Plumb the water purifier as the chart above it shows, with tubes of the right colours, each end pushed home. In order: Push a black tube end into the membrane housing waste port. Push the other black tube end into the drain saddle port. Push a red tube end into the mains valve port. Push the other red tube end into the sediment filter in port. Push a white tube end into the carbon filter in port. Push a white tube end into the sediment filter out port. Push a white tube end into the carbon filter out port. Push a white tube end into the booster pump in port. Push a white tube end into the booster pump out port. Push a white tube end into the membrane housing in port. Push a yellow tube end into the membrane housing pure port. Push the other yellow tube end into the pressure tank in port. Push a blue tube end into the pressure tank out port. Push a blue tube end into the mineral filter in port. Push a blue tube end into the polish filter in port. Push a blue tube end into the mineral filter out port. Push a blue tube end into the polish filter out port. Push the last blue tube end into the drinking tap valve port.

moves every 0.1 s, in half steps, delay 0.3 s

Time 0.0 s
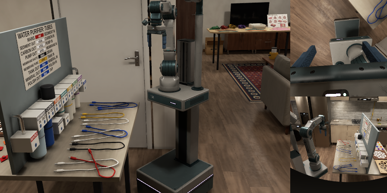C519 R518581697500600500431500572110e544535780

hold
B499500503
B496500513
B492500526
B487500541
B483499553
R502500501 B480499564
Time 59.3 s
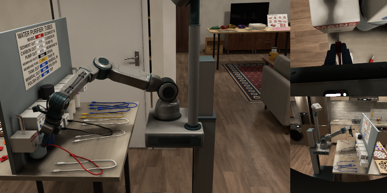C519 R383661548458591503508500600012e442592625

R479500502
R476500504
R473500503
hold
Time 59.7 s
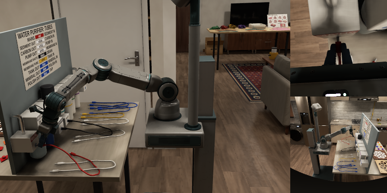C519 R380661548458591503508500600012e442593624

hold
hold
hold
R496498500
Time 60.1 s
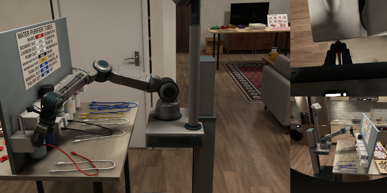C519 R377661548459591504508500600012e442594623

R502498499
R504498500
hold
hold
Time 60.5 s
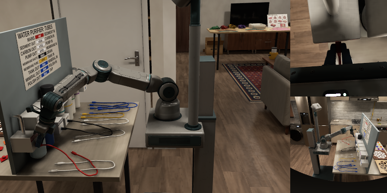C519 R377662548459591503508500600012e442594623

R503498501500500500514
R503498501500500500512
hold
hold
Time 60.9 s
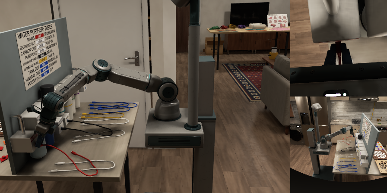C519 R377662548458591503508500600012e442593624

R503498501
R514478503e503490507
R529456507500502500500e508474518
R555450527499510498500
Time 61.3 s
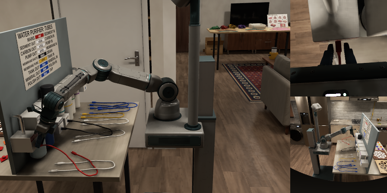C519 R377661548458591503508501600024e442593624

R577460548498520496500
R590480564498530496500
R590498570500534496500e524450553
R584518571500538494500
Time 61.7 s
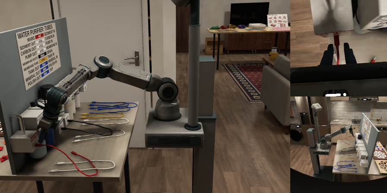C519 R383655550458591504510501599024e443588628

R573536571499538492500
R558560567497540493500
R545582559498538494500e492514523
R527592547498534494500e481532512
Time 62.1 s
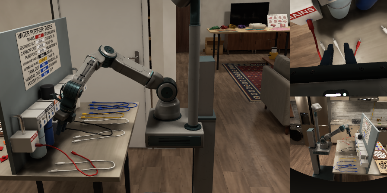C519 R401654564462592512532501595024e448577638

R514592533498526494500e476540504
R504578520498518496500e476538495
R499562509499512498500e482532493
R496534502e489520494
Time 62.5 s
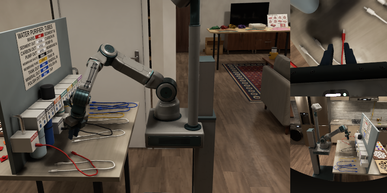C519 R410668576470593519555501583024e448578643

R498512501
hold
R501500502
hold
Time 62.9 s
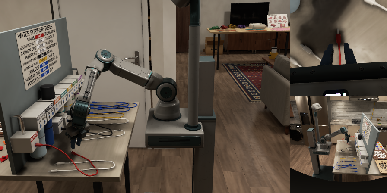C519 R410681578473594521563500578024e444585642

R497510503
R490528508
R486544513502500499500
R484548513
R489540509e487528501
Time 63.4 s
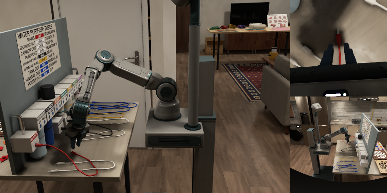C519 R410682579473594521563500578024e443586642

R492530506
R493518505
R497508503
hold
